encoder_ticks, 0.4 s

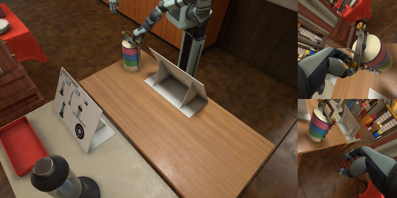R joints 133 66 67 111 60 -19 -71, 475 -246 284, -4 7 -100, 80 60 1, 31, tips 13 18 104, 20 61 105, 5 63 104, -8 34 55. L joints 153 30 33 124 30 0 -26, 480 141 256, 2 0 -100, -93 37 -2, 20, tips 13 -21 105, 21 -55 105, 5 -52 105, -9 -36 46. Torso joints 698. Base. Camera 929 1106 979, -31 -55 -77, -89 46 2
3566,2793,2806,3309,2729,1837,1238,31,13,18,104,20,61,105,5,63,104,-8,34,55,3790,2389,2419,3462,2386,2051,1747,20,13,-21,105,21,-55,105,5,-52,105,-9,-36,46,698,0,0,2048

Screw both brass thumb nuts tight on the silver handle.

3555,2712,2826,3376,2721,1967,1547,32,13,17,105,20,61,105,5,61,105,-8,34,55,3809,2412,2419,3451,2378,2012,1728,32,13,-17,105,20,-61,105,5,-62,106,-9,-34,54,698,0,0,2048
